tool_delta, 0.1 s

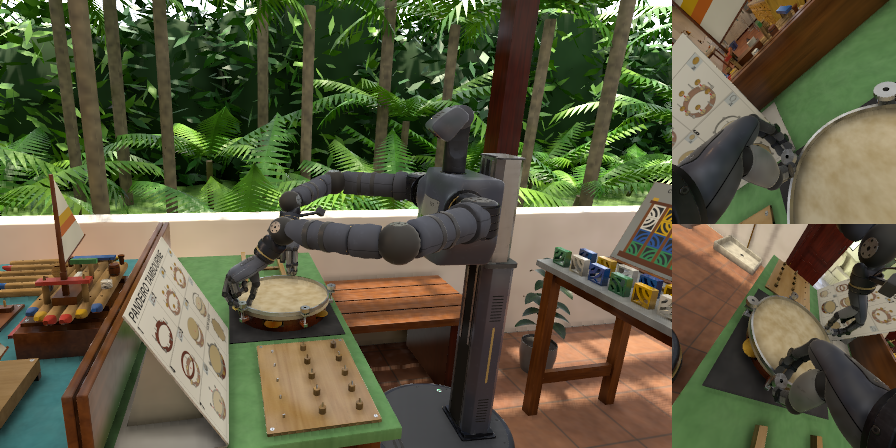R -120 511 1328, 0 100 1, 3 1 -100, 17, tips 15 31 124, 24 63 125, 6 63 124, -10 42 56, -22 41 51. L -226 511 1076, 1 100 0, 98 -1 20, 17, tips 16 -31 124, 24 -64 125, 6 -62 124, -10 -42 56, -22 -42 51. Base. Camera 581, 1 26 97, 100 -4 0

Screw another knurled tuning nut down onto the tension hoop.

R500502499499500537485t502514496i498495498m500494498r500500500l500500500 L500499499501501537485t500484495i499508497m500505499r500500500l501501500 B500500500
